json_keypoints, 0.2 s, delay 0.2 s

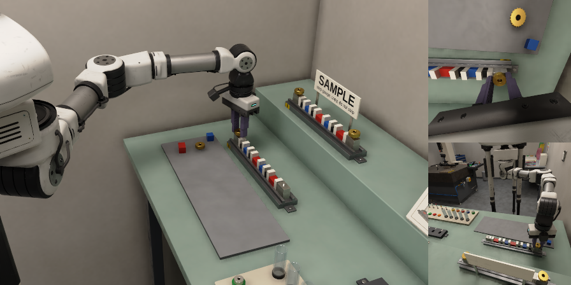R 876 80 64, 2 0 -100, 9 100 0, 27. Base. Camera 5 -752 751, 58 63 -52, 74 -67 1
{"arm": {"points": [873.8, 80.4, 183.6, 873.4, 57.0, 63.6, 877.8, 103.7, 63.6]}, "base": [0.0, 0.0, 0.000]}

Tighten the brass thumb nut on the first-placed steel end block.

{"arm": {"points": [873.5, 79.9, 184.1, 872.4, 48.9, 64.1, 878.2, 110.5, 64.1]}, "base": [0.2, 0.0, 0.000]}
